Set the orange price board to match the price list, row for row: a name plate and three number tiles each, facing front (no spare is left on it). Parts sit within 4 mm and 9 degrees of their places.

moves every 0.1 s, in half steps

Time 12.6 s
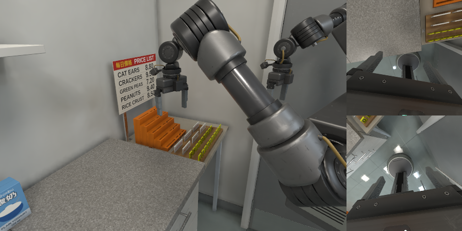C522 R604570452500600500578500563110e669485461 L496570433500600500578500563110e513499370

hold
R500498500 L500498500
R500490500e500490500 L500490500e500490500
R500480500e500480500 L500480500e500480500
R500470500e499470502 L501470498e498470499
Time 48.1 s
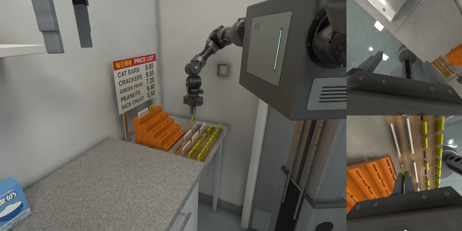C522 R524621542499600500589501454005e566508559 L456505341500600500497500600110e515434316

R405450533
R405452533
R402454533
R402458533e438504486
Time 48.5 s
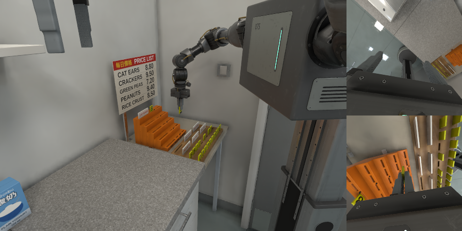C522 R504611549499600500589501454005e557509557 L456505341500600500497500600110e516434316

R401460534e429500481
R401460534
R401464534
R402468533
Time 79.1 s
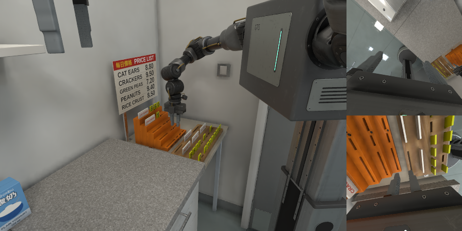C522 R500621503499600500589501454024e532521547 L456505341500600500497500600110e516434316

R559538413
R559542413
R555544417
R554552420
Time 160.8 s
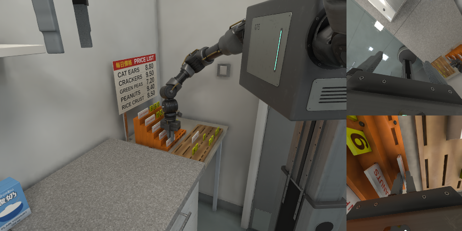C522 R491649514499600500589501454017e530538539 L456505341500600500497500600110e515434316

hold
hold
hold
R500498500
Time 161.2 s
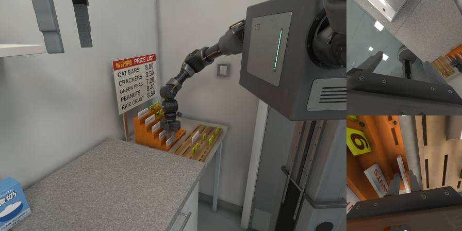C522 R491649514499600500589501454024e530538539 L456505341500600500497500600110e515434316

R500482500
R501464501
R504448502
R513444502
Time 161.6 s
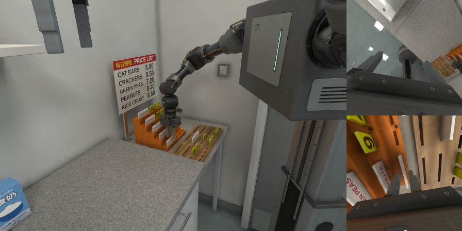C522 R492641514499600500589501454024e531534542 L456505341500600500497500600110e515434316

R543448509
R577460516
R602476523
R611488523
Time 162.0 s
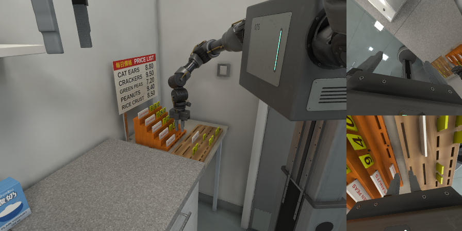C522 R508634517499600501589501454024e541527549 L456505340500600500497500600110e515434316

R616500523
R614506523
R611512523
R605520523
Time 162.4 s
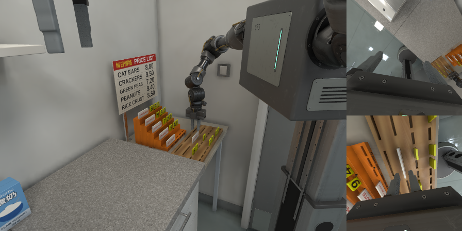C522 R531635521499600500589501454024e556521555 L456505341500600500497500600110e515434316

R587528518
R565538514
R535548509
R511556503e482534489
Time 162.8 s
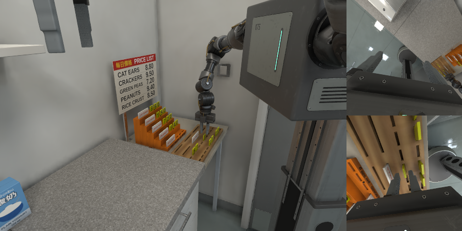C522 R543644523499600500589501454024e561521556 L456505341500600500497500600110e515434316

R499546499
R496532498
hold
R501504499
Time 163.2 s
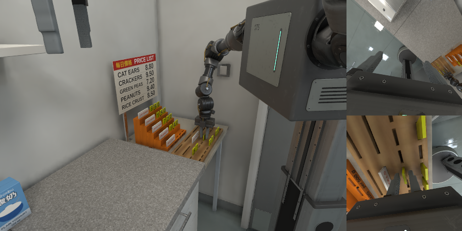C522 R542650523499600500589501454024e558527554 L456505341500600500497500600110e515435316

hold
hold
R500500500500500500476
hold
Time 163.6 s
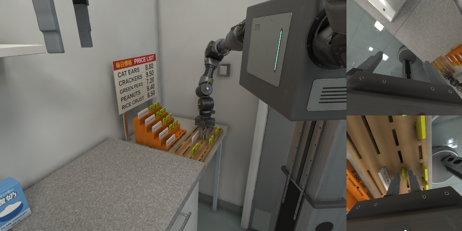C522 R542650523499600500589501454024e558527554 L456505341500600500497500600110e515435316

hold
hold
hold
hold
R500498500
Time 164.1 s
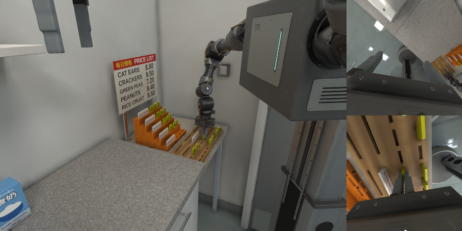C522 R542650523499600500589501454005e558527554 L456505341500600500497500600110e515435316

R500484500
R499468499
R494446500
R484430504
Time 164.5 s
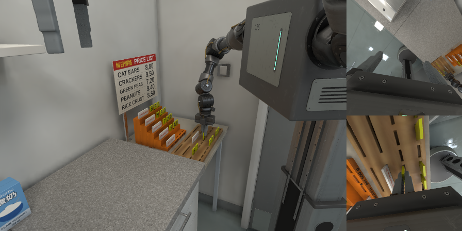C522 R542644523499600500589501454005e560522556 L456505341500600500497500600110e515435316

R460432510
R431446514
R409470519
R399486522
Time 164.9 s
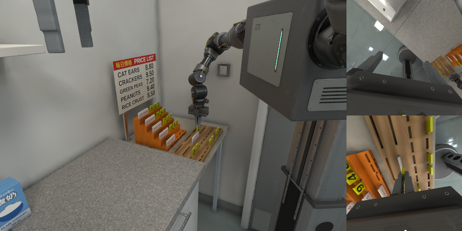C522 R532633526499600500589501454005e560517557 L456505340500600500497500600110e515435316

R394502521
R399512522
R407524520
R420530516e439532472
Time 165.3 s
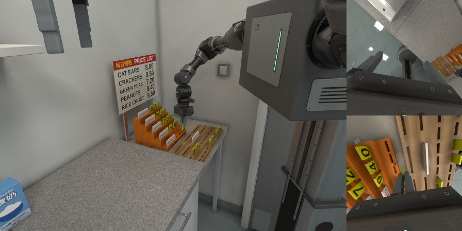C522 R509635531500600500589500454005e549523553 L456505341500600500497500600110e515434316

R447540510
R469542507
R491538502
R497524500
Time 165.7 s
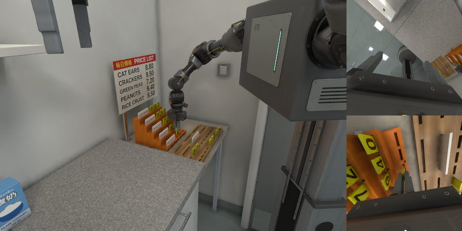C522 R501643533500600500589500454005e541528549 L456505341500600500497500600110e515435316

R503512500
R501504499
hold
hold
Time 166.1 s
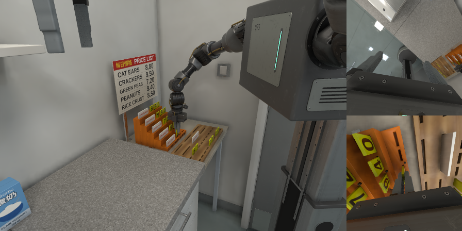C522 R501644533499600500589501454005e541529548 L456505341500600500497500600110e515435316

hold
R500504500
R500510500
R501516499
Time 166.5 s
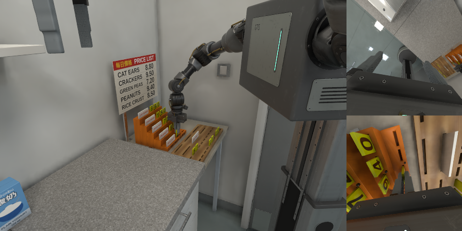C522 R501646533499600500589501454005e541530548 L456505341500600500497500600110e515435316

R500516500
R500516500
R500514500
R500510500
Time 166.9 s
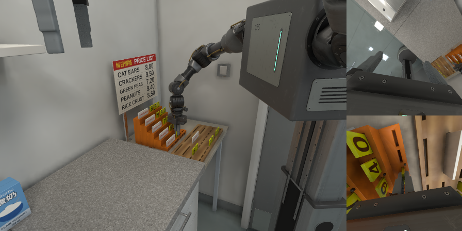C522 R501649533499600500589501454005e540532547 L456505341500600500497500600110e515435316

hold
hold
hold
R501502499499500499519
hold
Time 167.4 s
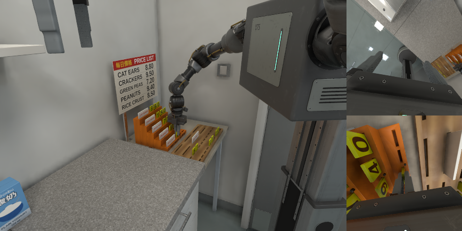C522 R501649533499600500589501454005e540532547 L456505340500600500497500600110e515435316

hold
hold
hold
R500498500
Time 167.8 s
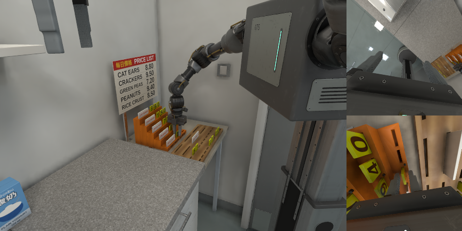C522 R501649533500600500589500454024e540533547 L456505341500600500497500600110e515435316

R500496500
R500480500
R500464500
R500448497
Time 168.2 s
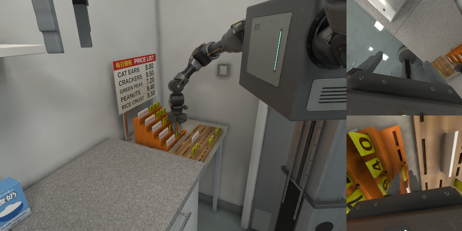C522 R501646533500600500589500454024e541530548 L456505341500600500497500600110e515435316

R506442489
R519448458
R534460428
R545476404
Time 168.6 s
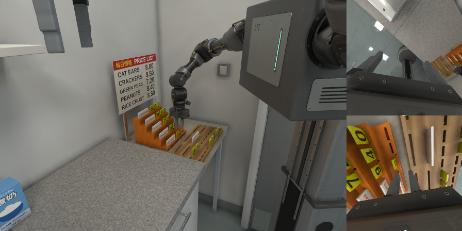C522 R505635525500600500589500454024e544525551 L456505341500600500497500600110e515435316

R550488397
R550498392500498500500
R549504393
R548512396
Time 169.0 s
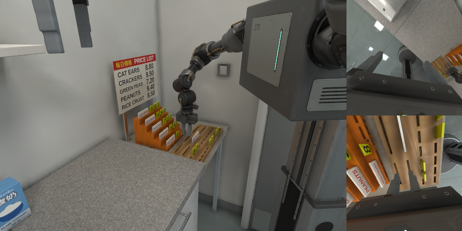C522 R514634504499600500589501455024e541530548 L456505340500600500497500600110e515435316

R547520400e458550460
R539530418e462550459
R527536440
R517548468
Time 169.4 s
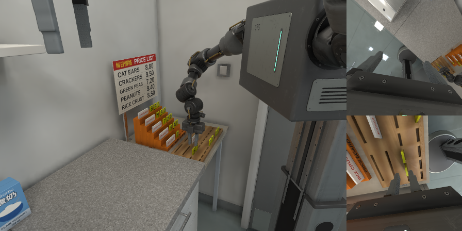C522 R522641485500600500589500455024e533540540 L456505340500600500497500600110e516435316

R506554489
R503548500
R500532500
R500516500
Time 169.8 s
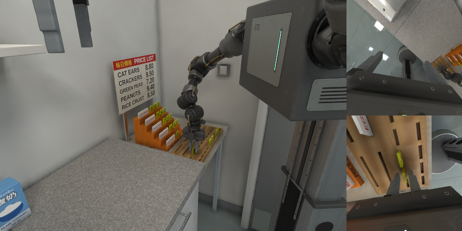C522 R522649485500600500589500455024e534546538 L456505341500600500497500600110e515435316

hold
hold
hold
R500498500500500500476
hold
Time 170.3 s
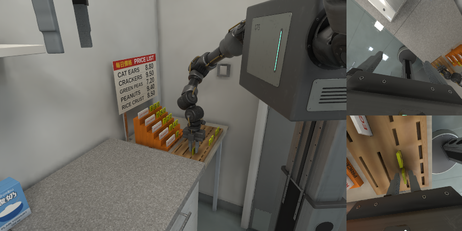C522 R523650485500600500589500455024e534546537 L456505340500600500497500600110e515435316

hold
R500500500
hold
hold
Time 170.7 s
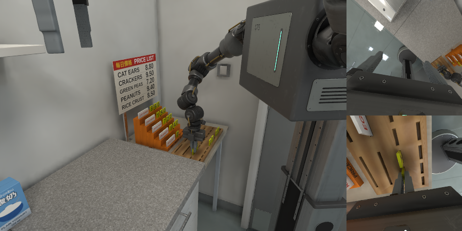C522 R523650485500600500589500455005e534546537 L456505340500600500497500600110e515435316

R500498500
R500484500
R499466501
R498438507
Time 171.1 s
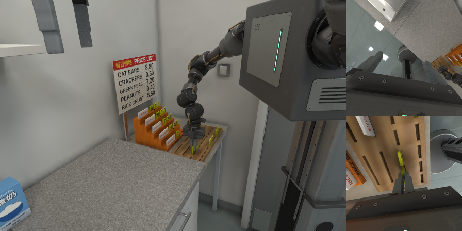C522 R522645485500600500589500454005e534544538 L456505341500600500497500600110e515435316

R495416515
R488410538
R482420563
R477438584
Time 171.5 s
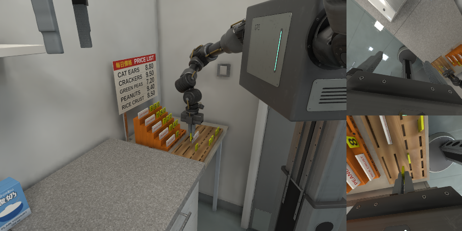C522 R520628494500600500589500455005e537532545 L456505340500600500497500600110e515435316

R472456594
R470472601
R469484602
R467496603
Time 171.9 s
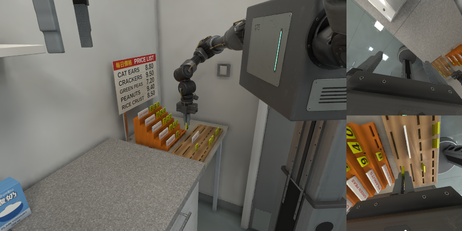C522 R514623515500600500589500455005e547521553 L456505341500600500497500600110e515435316

R467506603
R470522601
R470536598
R474554584e489514494
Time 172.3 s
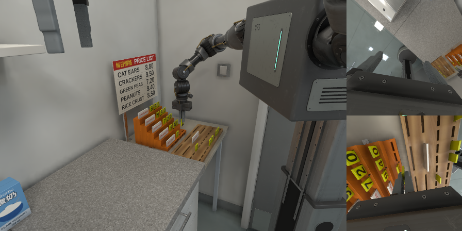C522 R508628536500600500589500455005e552519555 L456505341500600500497500600110e516435316

R479568566e478526488
R487570539e475532485
R496564517
R500546503
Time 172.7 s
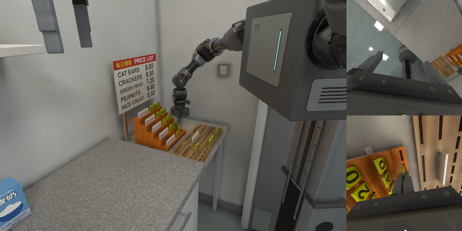C522 R506642543500600500589500455005e547525552 L456505341500600500497500600110e516435316

R501530499
hold
R501504499
hold
hold
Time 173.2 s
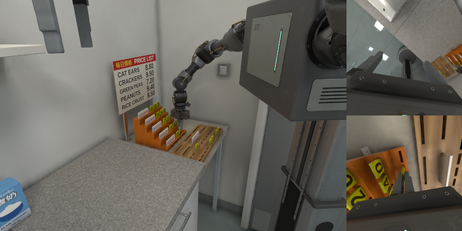C522 R506644543500600500589500455005e546527551 L456505341500600500497500600110e515435316

R499504499
R500510497
R501516499
R500518500
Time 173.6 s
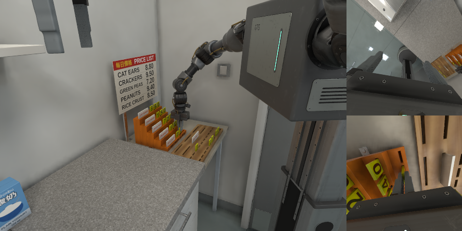C522 R506646543500600500589500455005e545528550 L456505341500600500497500600110e515435316

R500516500
R501514499
R501508499
hold
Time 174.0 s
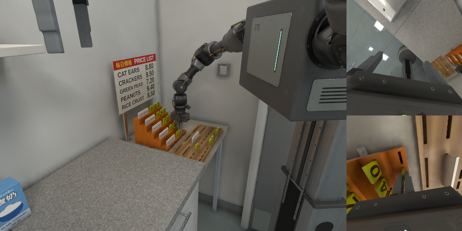C522 R506649543499600500589501455005e544530550 L456505340500600500497500600110e515435316

hold
hold
R500504500499500499519
hold
R500502500
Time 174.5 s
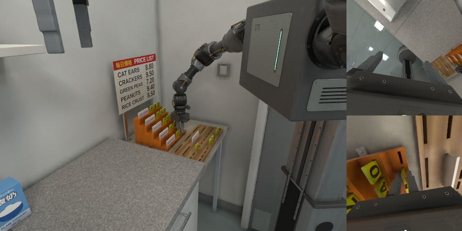C522 R506649543500600500589500455024e544531549 L456505341500600500497500600110e515435316

hold
R500496500
R500484500
R501466499
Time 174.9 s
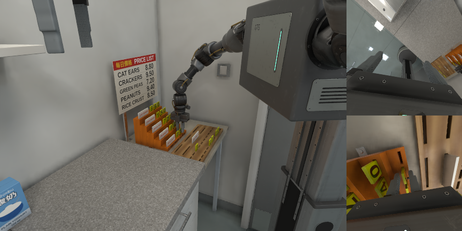C522 R506648543500600500589500455024e544530550 L456505341500600500497500600110e516435316

R503436497
R509416492
R529416479
R551432461
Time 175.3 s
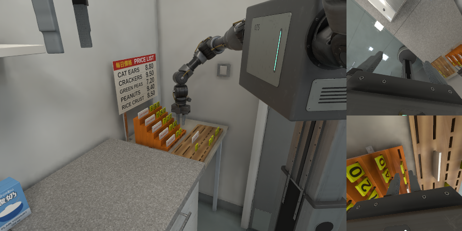C522 R507635542500600500589500455024e551520554 L456505341500600500497500600110e515435316

R572456445
R581478437
R585498433500502500500
R584510434
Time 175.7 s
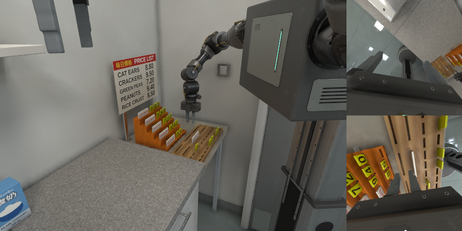C522 R522627530500600500589500454024e559515557 L456505340500600500497500600110e515435316

R585522433
R582528436
R579536438
R570542444
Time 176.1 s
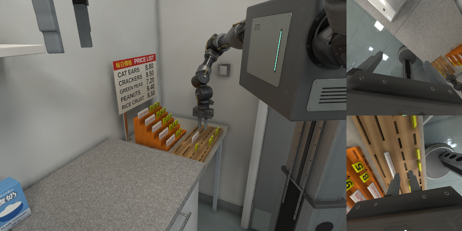C522 R540633515500600500589501454024e560519556 L456505341500600500497500600110e515435316

R556546457
R538548471
R519552485e485538487
R506554495e481536485
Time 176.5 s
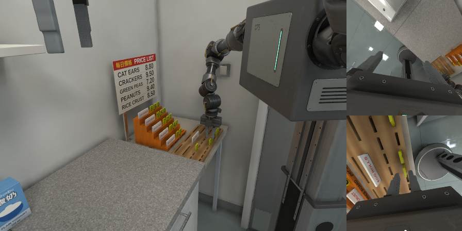C522 R549643508500600500589500454024e558528554 L456505341500600500497500600110e515435316

R499542499
R500528500
R500512500
R500504500
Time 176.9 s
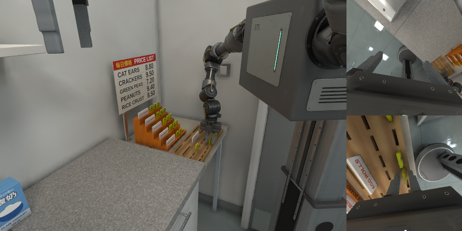C522 R548650508500600500589500454024e556532552 L456505341500600500497500600110e515434316

hold
hold
R500500500500500500476
hold
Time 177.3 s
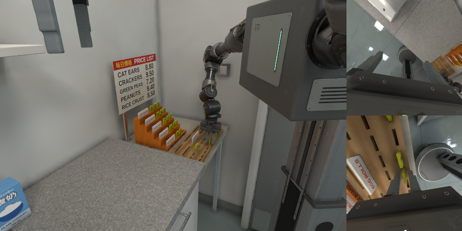C522 R548650508500600500589500454022e556532552 L456505341500600500497500600110e515435316

hold
hold
hold
hold
R500496500
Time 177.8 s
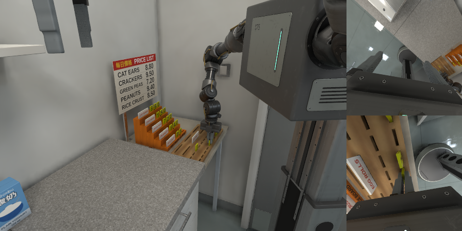C522 R548650508500600500589500454005e556532552 L456505341500600500497500600110e515434316

R500482500
R499462501
R493440507
R484426518
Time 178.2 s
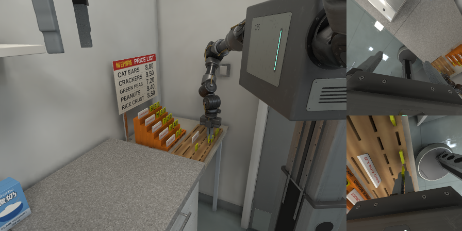C522 R548641509499600500589501454005e557527554 L456505341500600500497500600110e515434316

R464430541
R442440564
R429458579
R423470584
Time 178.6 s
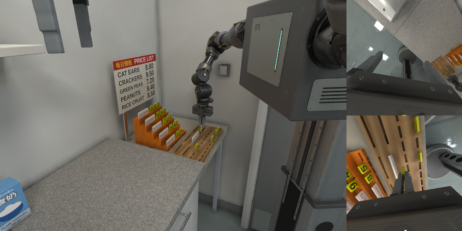C522 R536630522500600500589500454005e562515557 L456505340500600500497500600110e515434316

R423484584
R423492584
R421502586
R424512583
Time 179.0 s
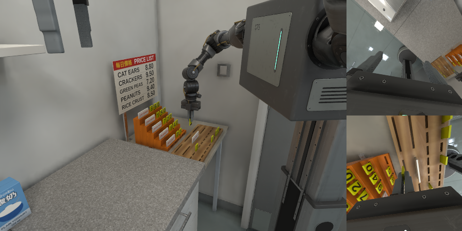C522 R521629540500600499589500454005e561514557 L456505341500600500497500600110e515434316

R430530575
R441544563
R464558538
R486562518
